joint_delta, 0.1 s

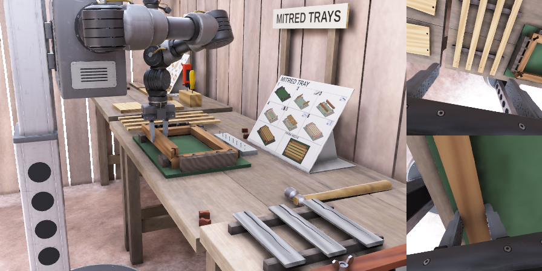R joints 91 -17 -112 117 -69 -9 133, 280 43 62, 0 0 -100, 100 -1 0, 34. L joints -8 134 10 111 -70 40 126, 387 502 388, 0 0 -100, 0 -100 0, 110. Torso joints 712. Base. Camera -81 -1267 434, 36 90 -26, 93 -37 0

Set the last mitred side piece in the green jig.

R495499496497501496500489 L501500500500500500500500
